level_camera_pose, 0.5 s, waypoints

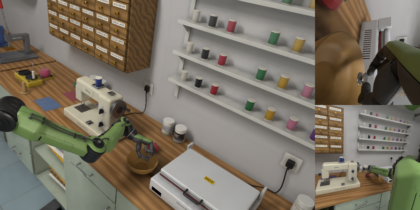R 69 901 1023, 30 71 -64, 93 -8 35, 9, tips 18 30 107, 18 62 109, 6 45 64, -10 42 57. Camera 984, 7 49 87, 99 -13 0
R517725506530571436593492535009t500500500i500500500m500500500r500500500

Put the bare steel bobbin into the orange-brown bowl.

R517730506534571438591493542000t499504498i501495498r500499500
